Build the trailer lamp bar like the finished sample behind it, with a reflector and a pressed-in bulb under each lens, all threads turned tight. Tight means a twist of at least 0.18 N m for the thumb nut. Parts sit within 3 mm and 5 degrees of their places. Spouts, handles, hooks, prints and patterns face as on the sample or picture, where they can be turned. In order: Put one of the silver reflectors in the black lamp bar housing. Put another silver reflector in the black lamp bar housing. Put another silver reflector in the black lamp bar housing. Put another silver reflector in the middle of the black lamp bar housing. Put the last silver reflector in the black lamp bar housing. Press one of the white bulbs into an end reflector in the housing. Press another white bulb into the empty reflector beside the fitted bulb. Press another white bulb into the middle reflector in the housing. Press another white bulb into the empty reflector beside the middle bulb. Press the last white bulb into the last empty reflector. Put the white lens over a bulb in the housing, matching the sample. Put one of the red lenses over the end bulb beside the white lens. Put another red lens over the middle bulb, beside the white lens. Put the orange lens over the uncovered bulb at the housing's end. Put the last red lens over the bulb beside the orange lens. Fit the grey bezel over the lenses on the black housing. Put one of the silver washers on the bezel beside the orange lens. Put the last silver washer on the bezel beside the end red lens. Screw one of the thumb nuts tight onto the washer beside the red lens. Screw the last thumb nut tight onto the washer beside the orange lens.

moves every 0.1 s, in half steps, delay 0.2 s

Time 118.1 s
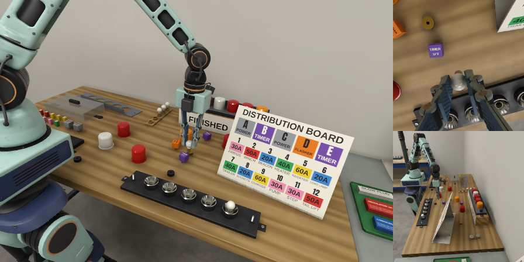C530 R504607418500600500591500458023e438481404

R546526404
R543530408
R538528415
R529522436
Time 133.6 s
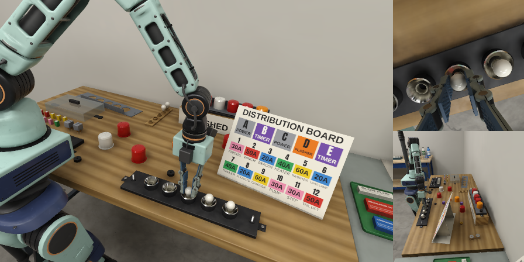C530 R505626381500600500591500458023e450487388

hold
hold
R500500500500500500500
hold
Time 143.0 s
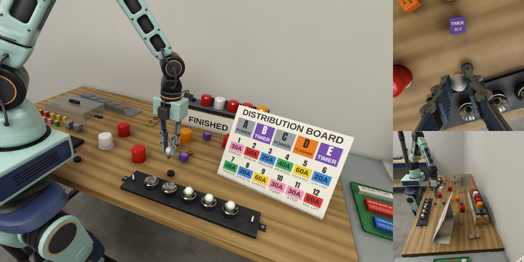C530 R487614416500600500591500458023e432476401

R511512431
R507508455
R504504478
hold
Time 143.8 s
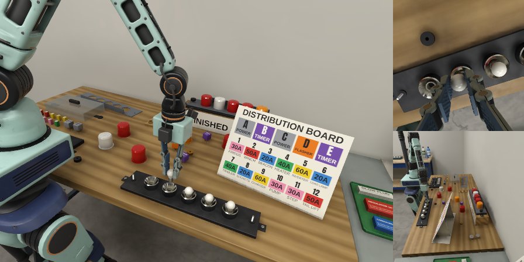C530 R491617391500600500591500458023e437477392

R497506479
R499516484
R499528492
R500530498
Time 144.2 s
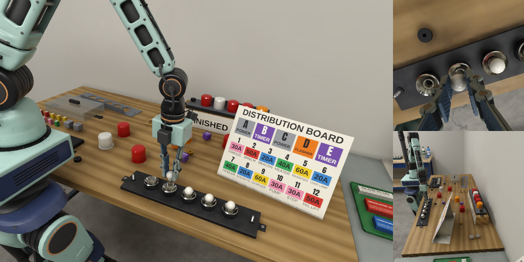C530 R490618388500600500591500457023e438478391

R500524500
R500520502
R500522500
R500522500
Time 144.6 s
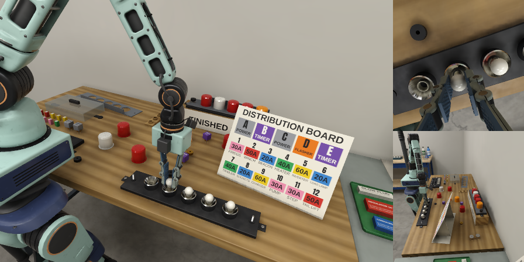C530 R490624387500600500591500458023e442480390

R500522500
R500524500
hold
hold
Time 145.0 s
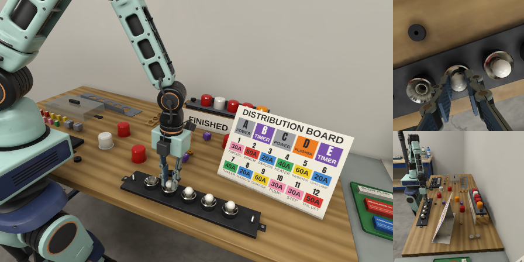C530 R490626387501600500591499458023e444482391

hold
R502510500
R502500500
R502498500
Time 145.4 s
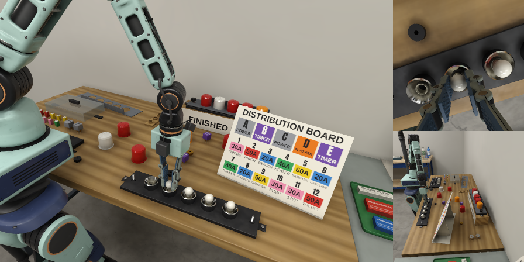C530 R490626387501600500591499458023e444482391

hold
hold
R502498500502500502510
hold
hold
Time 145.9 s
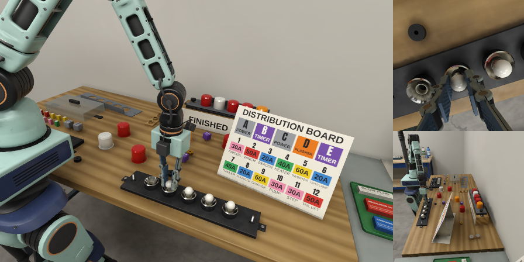C530 R490626387501600500591499458023e443481391

hold
hold
hold
R500486500
R500472502
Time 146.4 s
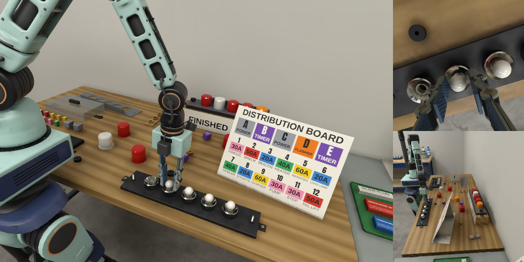C530 R490626387500600500591500458033e443481390

R498458514
R495454534500500500505
R492458562
R490466586502500498500
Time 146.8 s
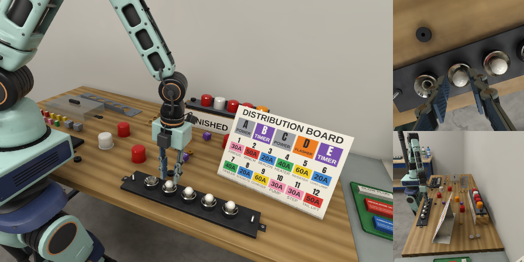C530 R490619390500600500590500457033e439478390

R488474599
R485482603
R487486605502500500500
R487490603504500499500
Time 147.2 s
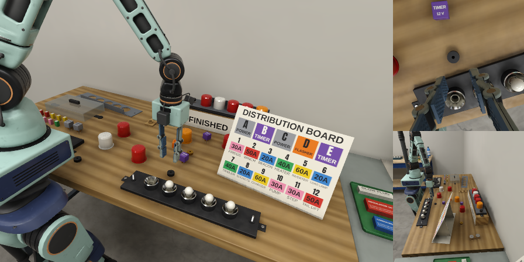C530 R488612409501600501591500457038e431475397

R488494601
R487494605504500499500
R487496607
R486496601
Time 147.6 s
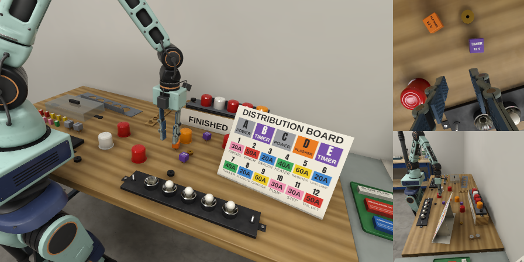C530 R485610432502600503590500457038e428475405

R487498603504500499500
R487500603
R487500603504500499500
R487500605
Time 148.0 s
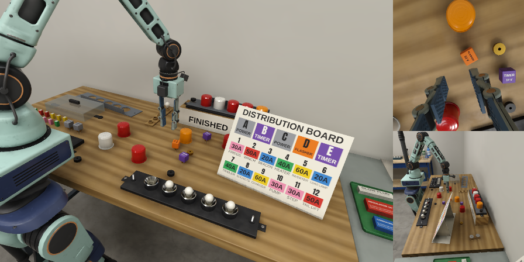C530 R482609455502600505590500457038e427478415

R487502605502500498500
R487504603504500499500
R487504605
R487506603504500499500
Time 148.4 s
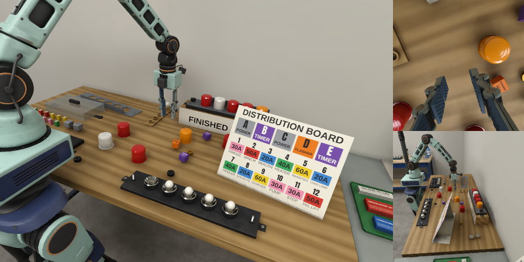C530 R479609479503600506590500457038e427483426

R487510605505498497500
R488512601
R487512605504500499500
R489514604
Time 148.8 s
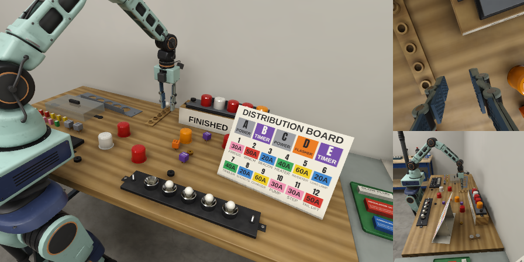C530 R476611502504600509591500458038e426492437

R487516603505500497500
R487520603
R488520601504500499500
R492520590504500499500
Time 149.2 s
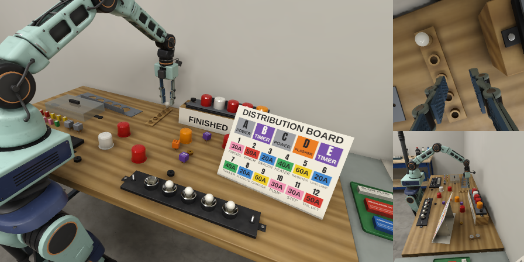C530 R473614525505599510591500458038e426505449

R493516570
R495512546
R498506524
hold
